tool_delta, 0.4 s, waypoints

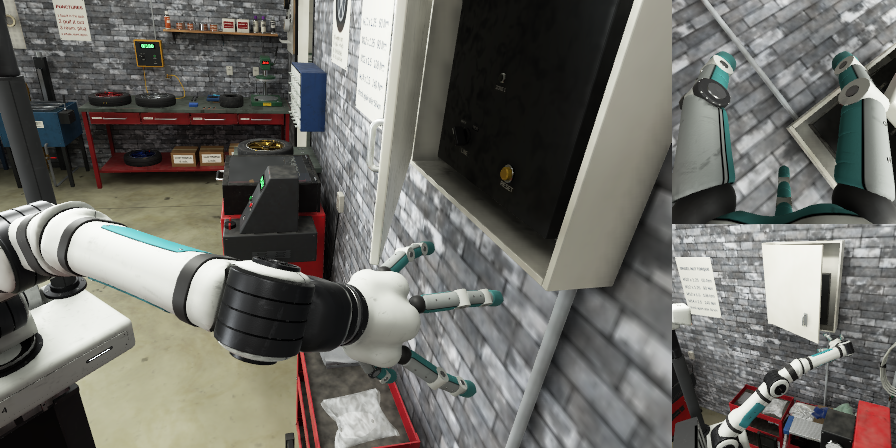R 128 335 419, 69 46 55, 44 -88 18, 158, tips 0 -90 147, 86 -28 147, 53 73 147, -53 73 147, -85 -28 147. Camera 1823, 2 44 90, 100 -5 0

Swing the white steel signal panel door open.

R504507502498501500500t500500500
